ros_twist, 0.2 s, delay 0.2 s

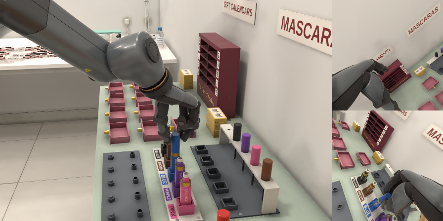R 540 -277 112, -1 1 -100, 87 49 -1, 22, tips 17 28 124, 25 66 125, 6 66 124, -13 40 67. L 543 113 390, 0 0 -100, -100 0 0, 96, tips 17 13 122, 29 -106 123, 6 -107 125, -18 -107 121. Base. Camera 442 -925 448, 11 91 -39, 99 -12 0

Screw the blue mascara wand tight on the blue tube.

right_twist: {linear: {x: 0.003, y: -0.001, z: 0.004}, angular: {x: -0.03, y: 0.02, z: 0.69}}
right_gripper: {position: 0.022}
right_thumb: {thumb_x: 0.000, thumb_y: 0.000, thumb_z: 0.000}
right_index: {index_x: 0.000, index_y: 0.000, index_z: 0.000}
right_middle: {middle_x: 0.000, middle_y: 0.000, middle_z: 0.000}
right_ring: {ring_x: 0.000, ring_y: 0.000, ring_z: 0.000}
left_twist: {linear: {x: 0.000, y: 0.000, z: 0.000}, angular: {x: 0.00, y: 0.00, z: 0.00}}
left_gripper: {position: 0.096}
left_thumb: {thumb_x: 0.000, thumb_y: 0.000, thumb_z: 0.000}
left_index: {index_x: 0.000, index_y: 0.000, index_z: 0.000}
left_middle: {middle_x: 0.000, middle_y: 0.000, middle_z: 0.000}
left_ring: {ring_x: 0.000, ring_y: 0.000, ring_z: 0.000}
cmd_vel: {linear: {x: 0.000, y: 0.000}, angular: {z: 0.00}}
